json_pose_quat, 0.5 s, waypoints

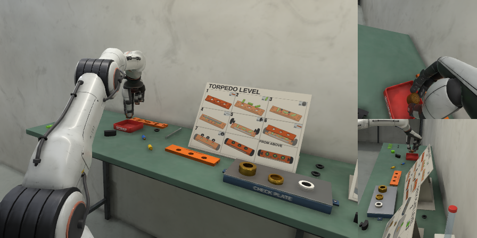R 560 660 885, 1 0 -100, 45 89 0, 23, tips 21 43 177, 34 87 178, 8 88 178, -15 61 79, -31 60 72. Base. Camera 13 -413 1205, 60 75 -28, 79 -62 5
{"arm": {"position": [0.560, 0.660, 0.885], "rotation": [0.004, 0.231, 0.973, -0.001], "gripper": 0.023, "thumb": [0.021, 0.043, 0.177], "index": [0.034, 0.087, 0.178], "middle": [0.008, 0.088, 0.178], "ring": [-0.015, 0.061, 0.079], "little": [-0.031, 0.060, 0.072]}, "base": [0.000, 0.000, 0.000]}

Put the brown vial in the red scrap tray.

{"arm": {"position": [0.562, 0.667, 0.859], "rotation": [0.006, 0.232, 0.973, -0.001], "gripper": 0.009, "thumb": [0.023, 0.054, 0.174], "index": [0.033, 0.080, 0.176], "middle": [0.008, 0.085, 0.177], "ring": [-0.015, 0.062, 0.079]}}
